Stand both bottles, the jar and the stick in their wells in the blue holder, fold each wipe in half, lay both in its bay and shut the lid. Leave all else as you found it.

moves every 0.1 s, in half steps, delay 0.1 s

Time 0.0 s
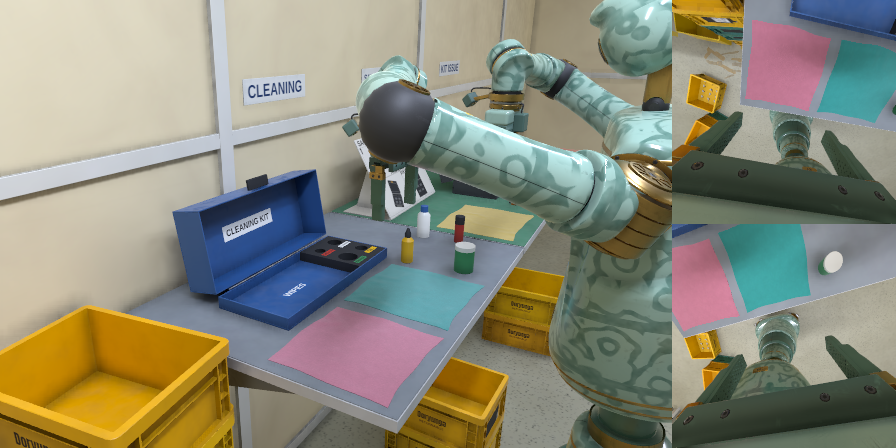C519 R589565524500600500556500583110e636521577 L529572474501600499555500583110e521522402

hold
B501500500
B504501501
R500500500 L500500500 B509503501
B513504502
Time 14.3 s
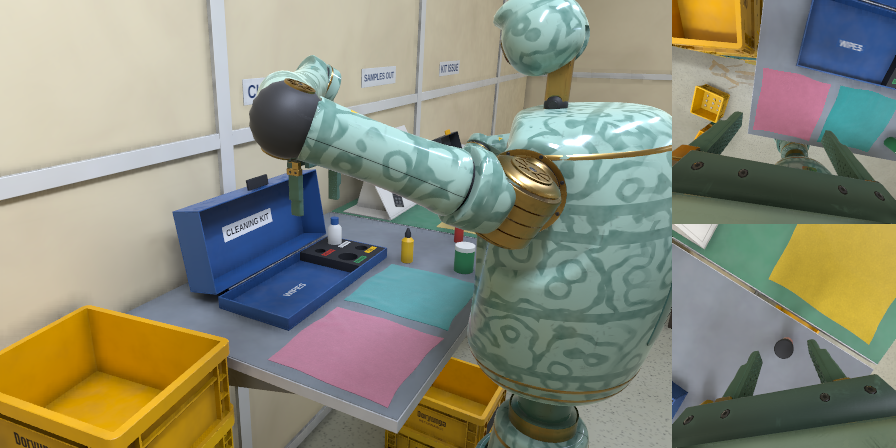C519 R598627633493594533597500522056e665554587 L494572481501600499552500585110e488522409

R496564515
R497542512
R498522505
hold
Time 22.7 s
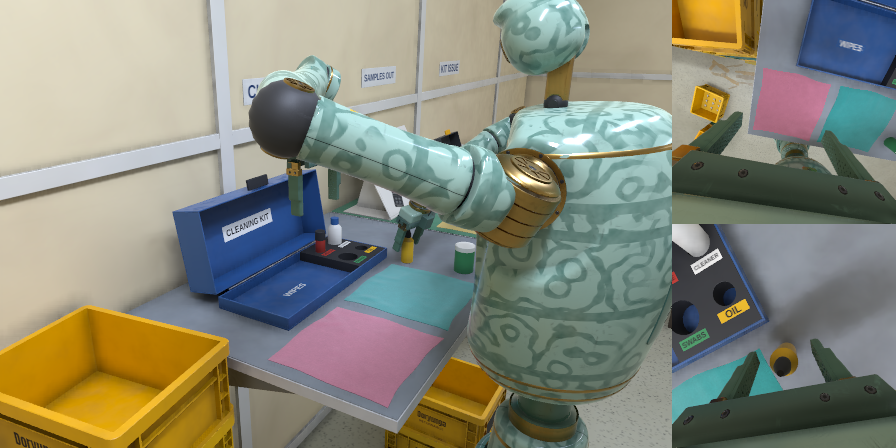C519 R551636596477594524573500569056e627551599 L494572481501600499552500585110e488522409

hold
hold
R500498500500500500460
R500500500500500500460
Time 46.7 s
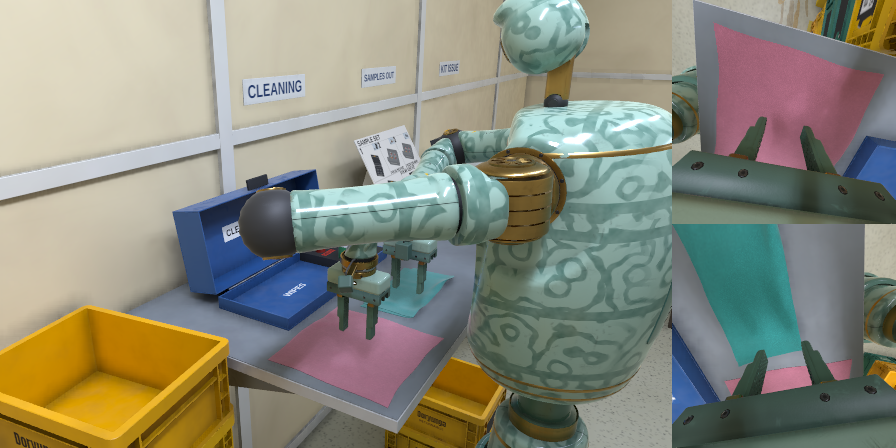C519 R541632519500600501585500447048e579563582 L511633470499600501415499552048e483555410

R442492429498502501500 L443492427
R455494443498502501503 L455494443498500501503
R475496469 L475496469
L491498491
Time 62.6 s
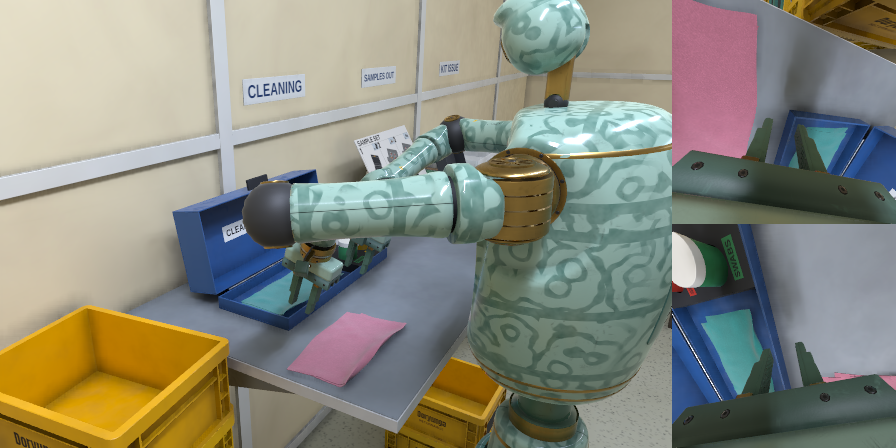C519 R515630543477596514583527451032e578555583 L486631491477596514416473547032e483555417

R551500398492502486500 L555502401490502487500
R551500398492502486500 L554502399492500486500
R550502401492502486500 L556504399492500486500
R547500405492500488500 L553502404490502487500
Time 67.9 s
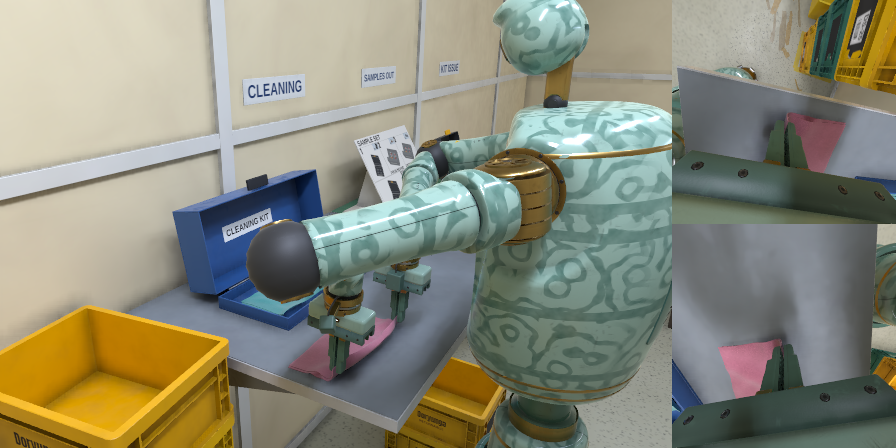C519 R535639502495600504585507448003e562566565 L503639454493600504414492551003e489558387

R472404535507498510500 L475404527507498510500
R468410547507498510500 L470410540505498511500
R464422562507498510500 L466420557504498509500
R461436574509498509500 L464432571506498508500
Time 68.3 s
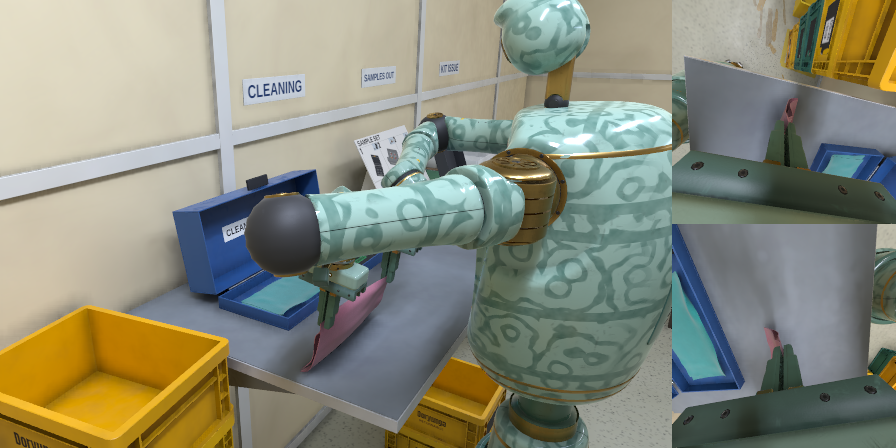C519 R529618509487599508585515450002e564550570 L497619460486599509414483549003e489549387

R459452586509498509500 L464450582507498510500
R460464592507498510500 L465464588507496510500e481474576
R459474595507498510500 L463472593507496510500
R455480597507498510500 L459478595508498512500
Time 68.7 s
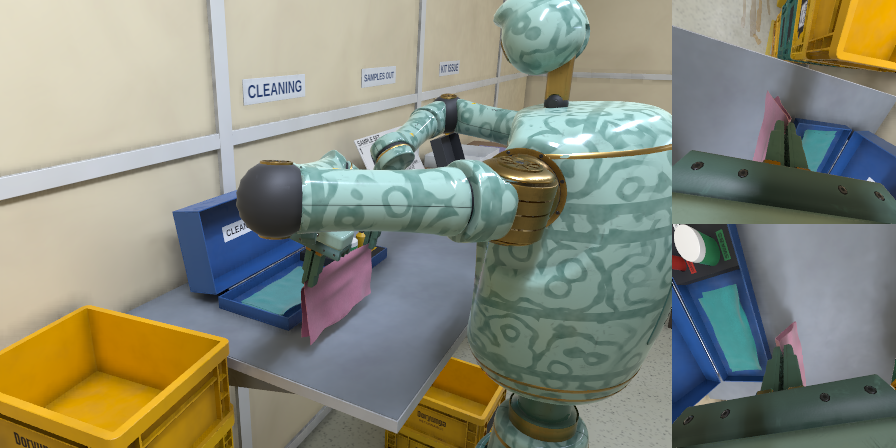C519 R520607527480597513585524452002e572541578 L489608477479597513415475546003e484543401

R450486594509498509500 L453484591508498512500
R445490592509498511500 L448490589508498512500
R441494588507498510500 L442494587507498510500
R438498587506498508500 L439498584506498508500
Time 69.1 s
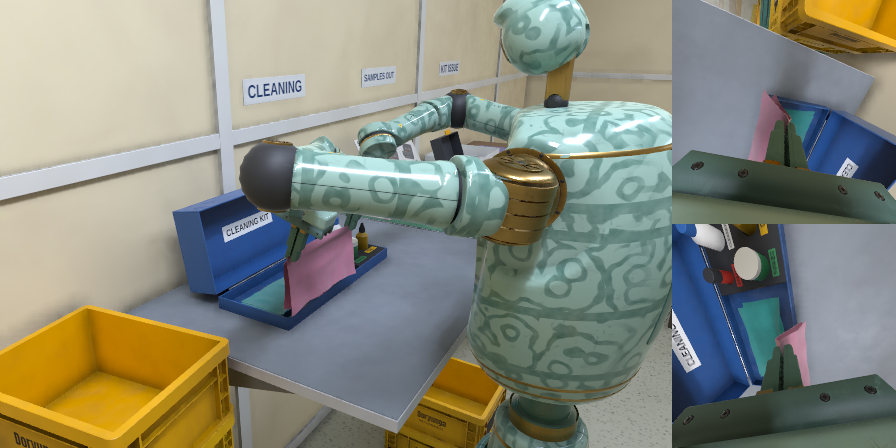C519 R509603548473595517583532455002e579539583 L479604497471594517416467543003e483541418

R435502586 L436502581
R431506581502500504500 L433504580
R429508576 L427508576
R424514571 L423514572
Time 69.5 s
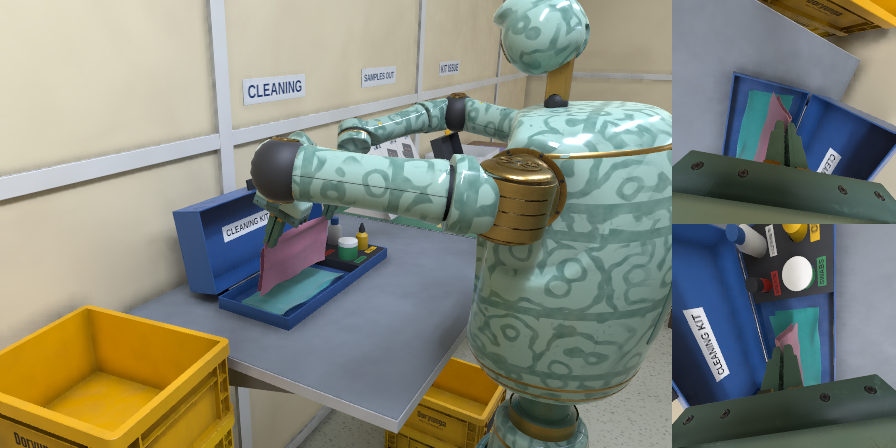C519 R495603567470593519583535457002e578542583 L465604516468593518417464542003e484543434

R419522564 L418522563
R424532551 L424532551
R467550519 L463550521
R513566490 L510566489
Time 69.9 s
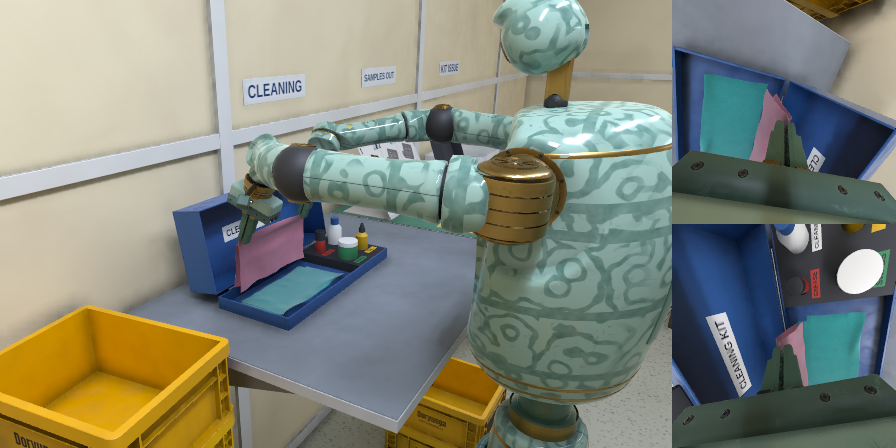C519 R478608581470594518583535456002e567548573 L448609530469593518417464542003e490549452

R544566472 L542568471
R555560462e540530535 L554562465
R559560461 L556560464
R560560462 L558562463
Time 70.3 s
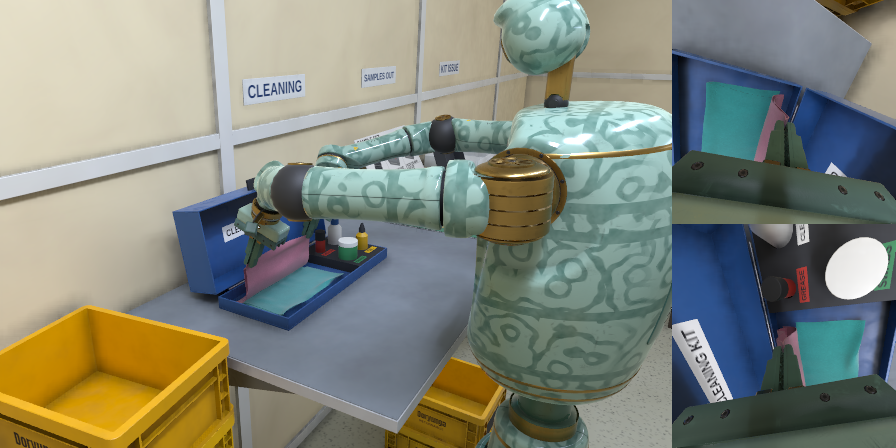C519 R485622577469593519582537457002e572555578 L455623526467593519417463542003e488556447

R562558462 L558560463
R562556462 L558556463
R556552464 L556552464500500500500
R550546469 L550546469
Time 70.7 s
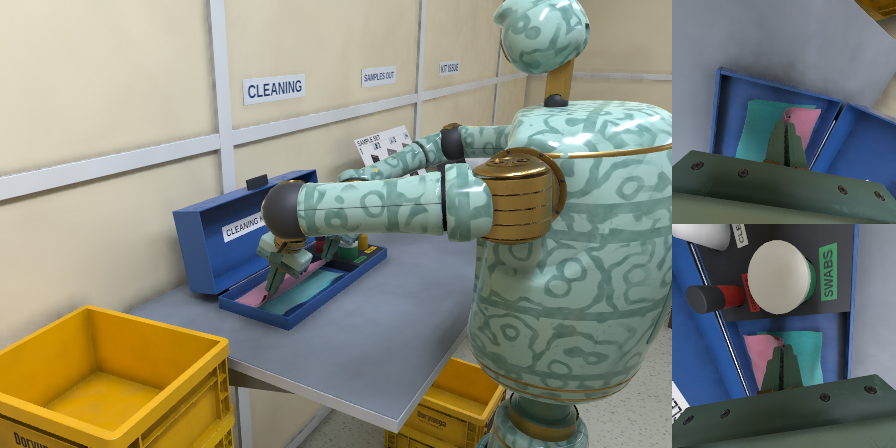C519 R498635569469593519582537457002e579560583 L468636518467593519417462542003e486561439

R529526483 L529528483
R510510493 L510510493
hold
hold
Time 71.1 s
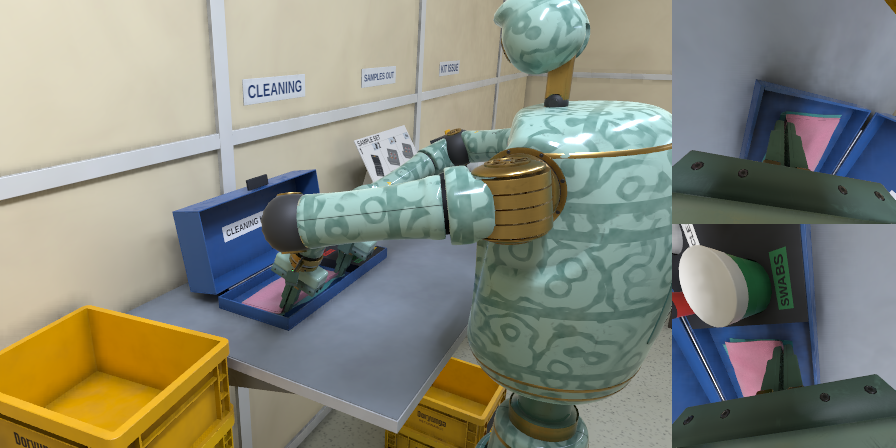C519 R504642565469593519582536457002e581564584 L475643514467592519417462541003e486564437

hold
R502496499500500500512 L502498499500500500511
R504494498500500500524 L504494498500500500523
R504486498 L504486498
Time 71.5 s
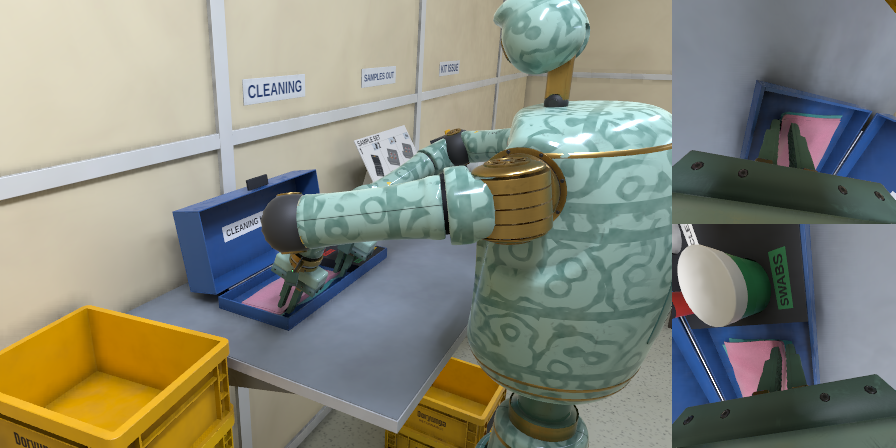C519 R505641565469593519583536457023e581564584 L475643514467593519417462542025e486564437

R502476499 L505474496
R494460501504494500500 L513460490500504500500
R485450505511488500500 L520450482497510499500
R477448508519480498500 L524454480493520499500
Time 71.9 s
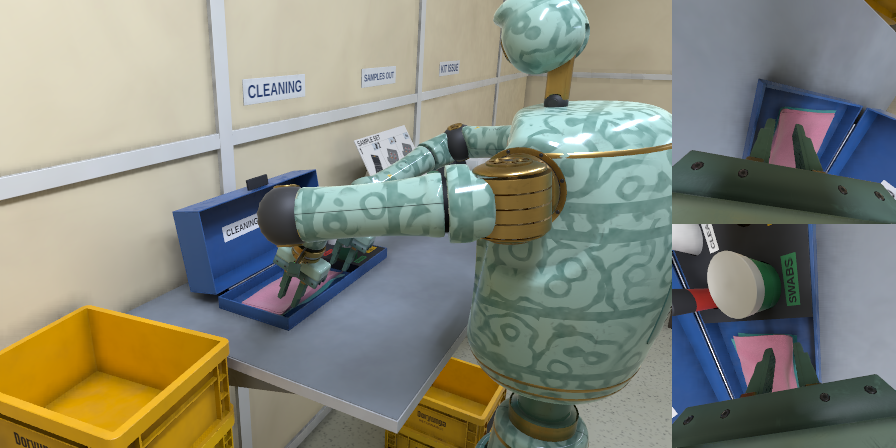C519 R504635565468593521584537460026e582560585 L477636512468593520418462544026e485561435

R474450510523474498500 L524464480490530498503
R472452510525474498500 L525470482490534498500
R473452512526474499515 L524470480490536498512
R472452510528472499500 L526470480490536498500
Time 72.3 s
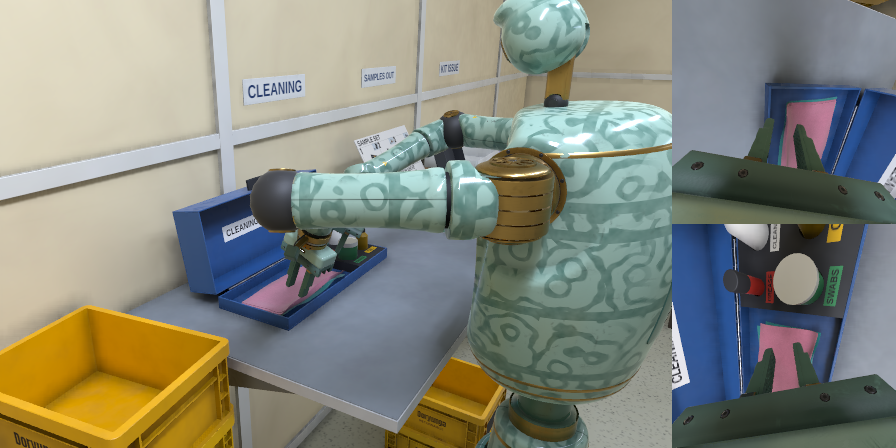C519 R498624567465589530590541483027e577552583 L482628508473594520430467563040e484554430

R470452511528472499514 L526470480490536498511
R469452509525472498500 L526472480490536498500
R469452509525472498512 L526472480490534498512e498480481
R469452509526472499500 L526470480490534498500
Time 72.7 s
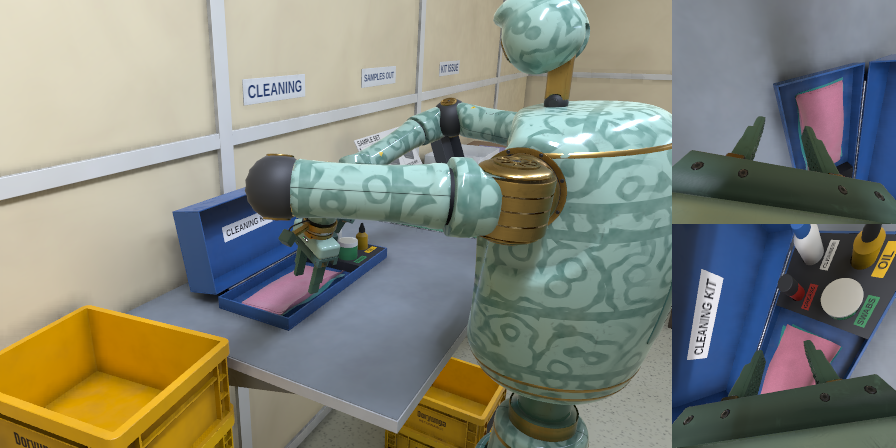C519 R491614569459582539591540511066e574544580 L487622504480596520449472582063e483547426

R469450509526472499514 L526470480488536497511
R469450509526472499500 L526470480488536497500
R469452509526474499513 L526472480490534498512
R469452509525474498500 L525472478490534498500
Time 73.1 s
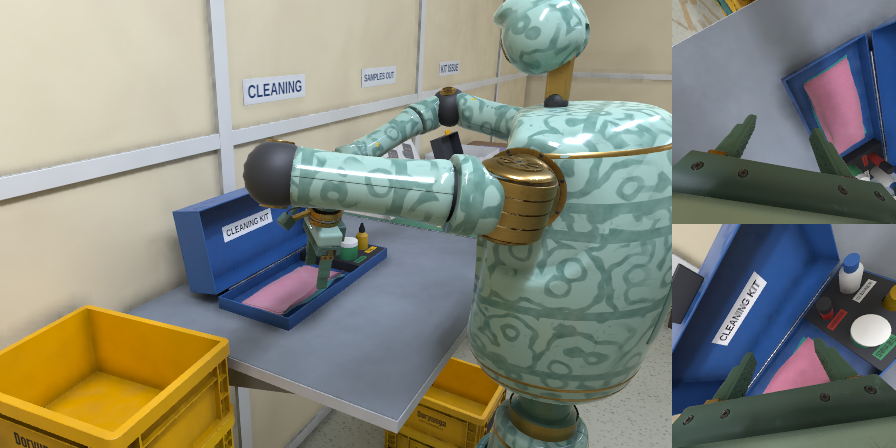C519 R484603572450574545586535538093e572537577 L493615499487598517473480594086e483542423

R468450508525472498513 L525470478490536498512
R469450509526472499500 L527470477490536498500
R468452508526472499504 L525472478490534498511
R468450508526472499500 L526472480490534498500
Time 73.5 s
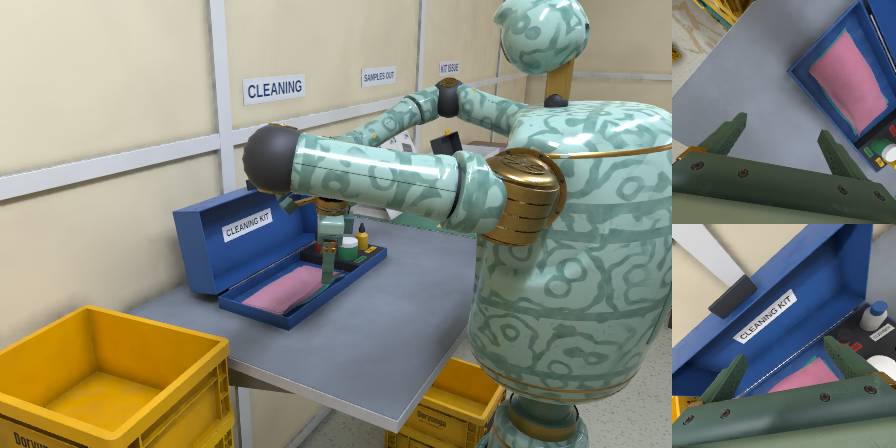C519 R477593574442566548576524560110e571532575 L498609495493599513499487599110e484536420

R468452508526472499500 L525470478490536498500
R468450508526472499500 L525470478490536498500
R470452507525474498500 L525470478488534499500
R474458505522478499500 L525470478488534499500
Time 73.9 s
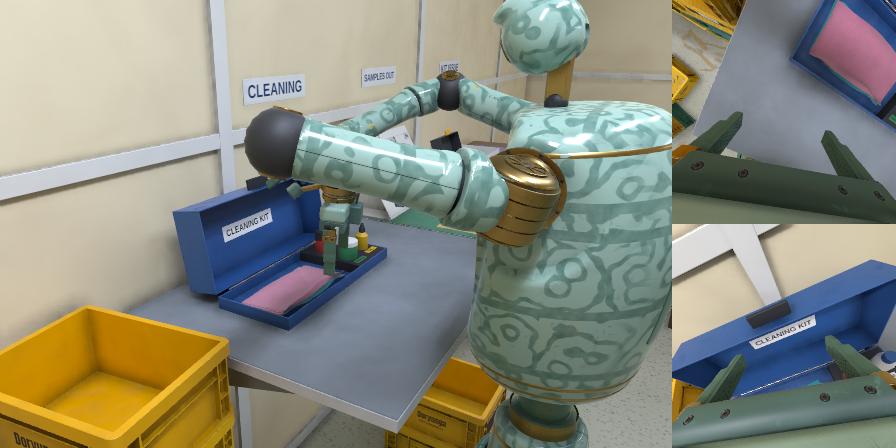C519 R470582575433557546561509578110e571527573 L504602490497600507526494596110e485531419

R479468503518482501500 L523472479489534496500
R489480500509488500500 L520476482492530497500
L517480484493524499500
L511488491
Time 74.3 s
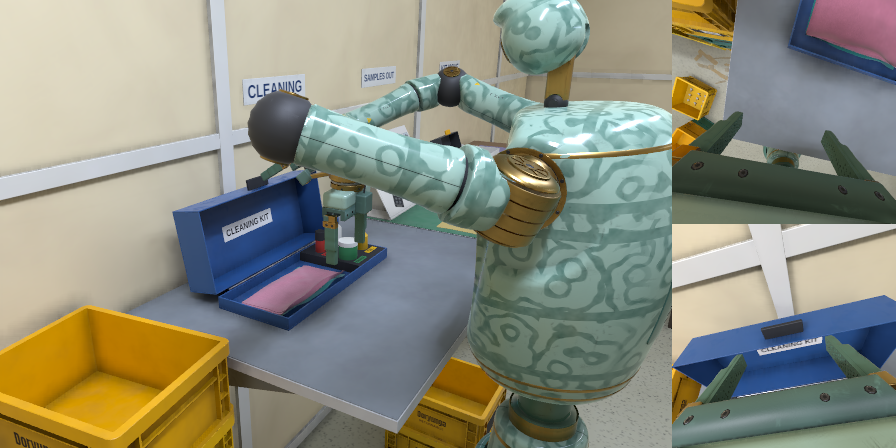C519 R466576576428553544552500585110e571525572 L509596485500600500550500587110e486525418

L504496498497504499500
hold
L500500500500500500500
R497502503
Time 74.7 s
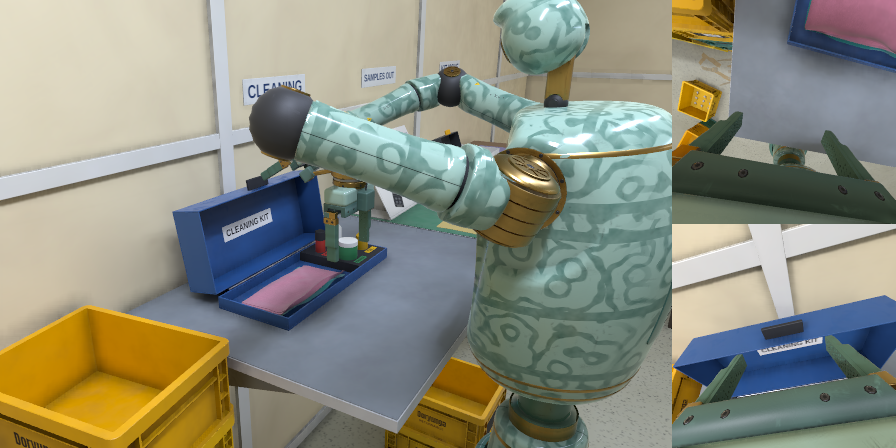C519 R466576576428553544552500585110e571525572 L509596485500600499552500586110e487524419

R476510515
R453520527500500500496
R439530534
R436532537501500502492
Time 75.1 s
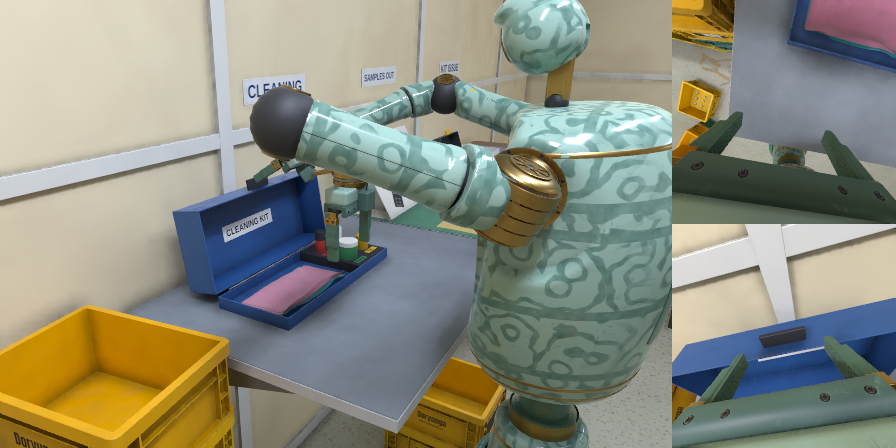C519 R459580580428554544552500585106e568529570 L509596485500600500551500586110e487524419

R450526531
R469518518
R484508509
R495502502
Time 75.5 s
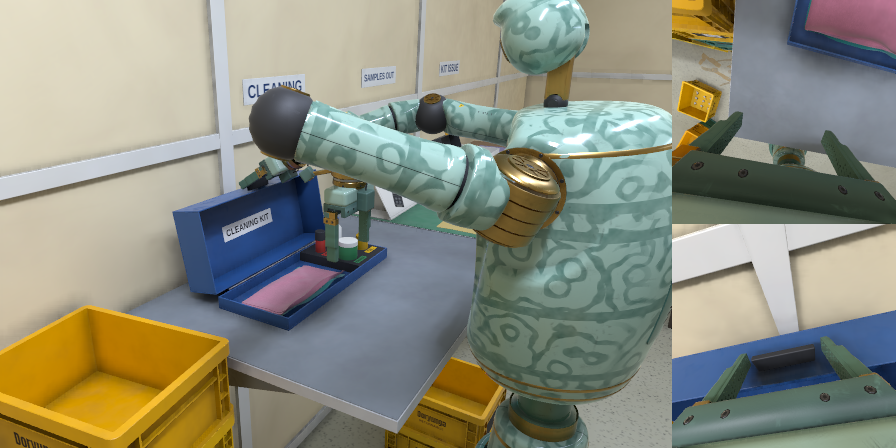C519 R449585586428553544552500585098e560540564 L509596485500600500551500586110e487524419

hold
R502500499500500500479
hold
hold
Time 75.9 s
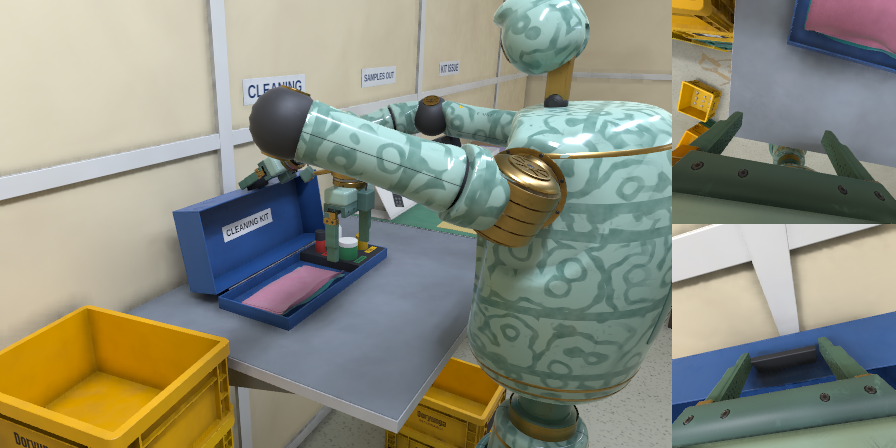C519 R449586586428553544552500585080e559541563 L509596485500600500551500586110e487524419

hold
hold
R503498501500500500496
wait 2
R529492483497500493500
R559488465492500486500
R585490449488498479500
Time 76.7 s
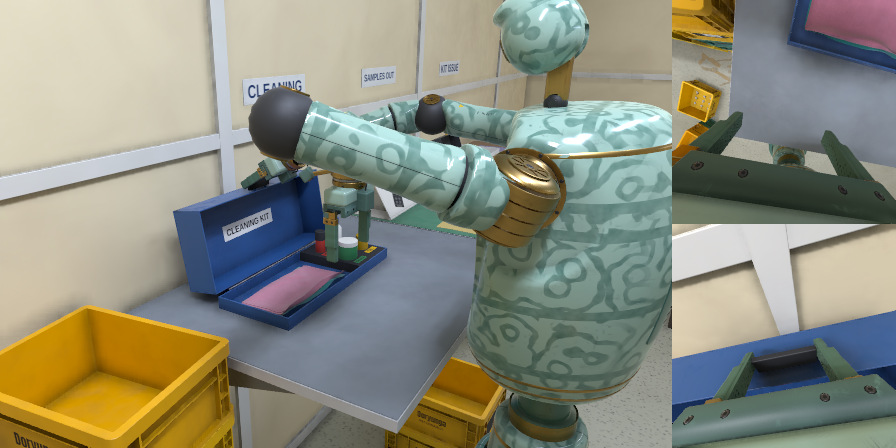C519 R451585585429555544553500585080e561539565 L509596485500600500551500586110e487524419

R597498442487500475500
R600510440484498474500
R600522440483500472500
R598534441483500471500
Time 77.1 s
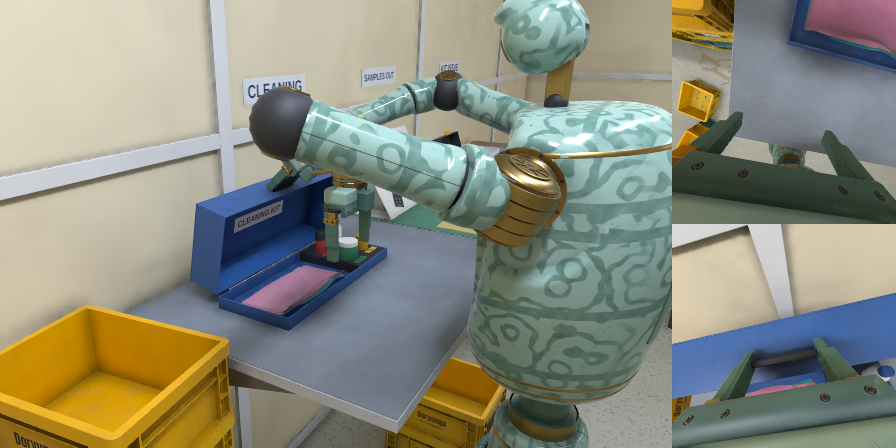C519 R472585572439570537552500585080e573524573 L509596485500600500551500586110e487524419

R597546442483500471500
R591558444483500472500
R585566449483500472500
R577576452484500474500
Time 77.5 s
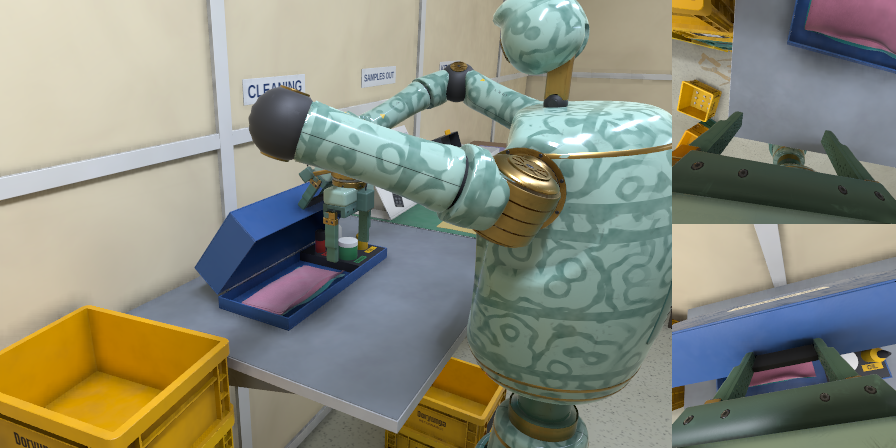C519 R490594561452583529553500585080e576523576 L509596485500600500551500586110e487524419

R571584457486500478500
R560592462491500484500
R550594469493500490500
R538586477
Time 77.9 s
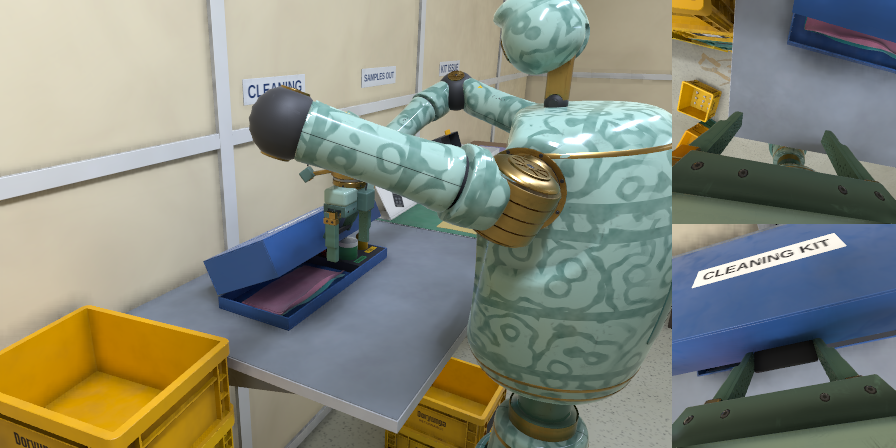C519 R504612552464591522553501585080e576529578 L509596485500600500551500586110e487524419

R526574484498500495500
R517554488
R512538492498500496500
R508524494
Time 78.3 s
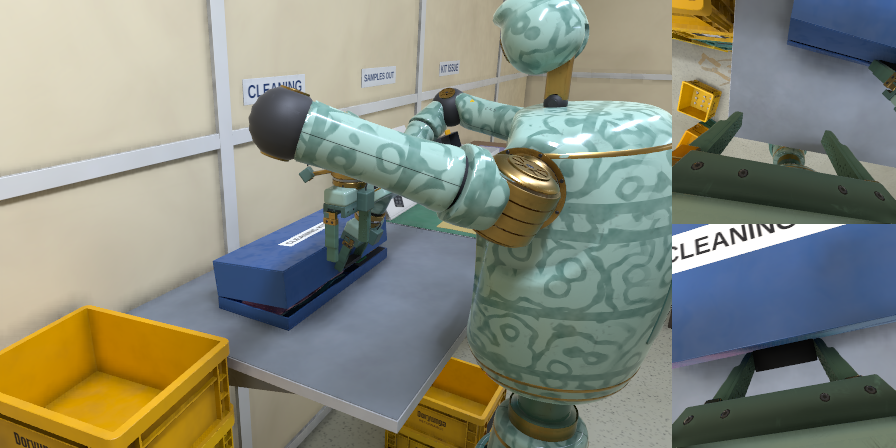C519 R510629549467592521552500585080e573538578 L509596485500600500551500586110e487524419

R506516495
R505508496
hold
hold
